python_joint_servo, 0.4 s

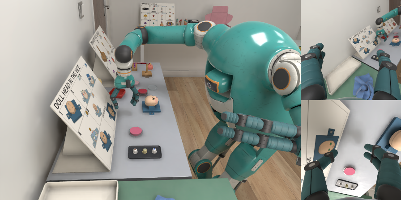R joints 87 64 -61 109 -97 90 54, 481 -186 821, 0 0 -100, -98 -19 0, 65, tips 0 -42 146, 12 41 147, -12 41 147. L joints 26 51 60 108 -61 86 -147, 413 411 1118, 62 -78 -7, -73 -54 -41, 126, tips 0 75 145, 12 -74 147, -12 -74 147. Torso joints 402. Base. Camera 676 667 1346, -30 -81 -50, -94 33 3
right.servo_j([1.525, 1.110, -1.073, 1.909, -1.696, 1.569, 0.937])
right.gripper.move(0.065)
right.move_thumb(0.000, -0.042, 0.146)
right.move_index(0.012, 0.041, 0.147)
right.move_middle(-0.012, 0.041, 0.147)
left.servo_j([0.454, 0.888, 1.051, 1.891, -1.064, 1.507, -2.566])
left.gripper.move(0.126)
left.move_thumb(0.000, 0.075, 0.145)
left.move_index(0.012, -0.074, 0.147)
left.move_middle(-0.012, -0.074, 0.147)
torso.move(0.402)
base.move(0.000, 0.000, 0.000)

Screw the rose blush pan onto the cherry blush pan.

right.servo_j([1.655, 0.817, -1.195, 1.829, -1.744, 1.567, 0.226])
right.gripper.move(0.066)
right.move_thumb(0.000, -0.043, 0.146)
left.servo_j([0.455, 0.889, 1.052, 1.892, -1.063, 1.507, -2.565])
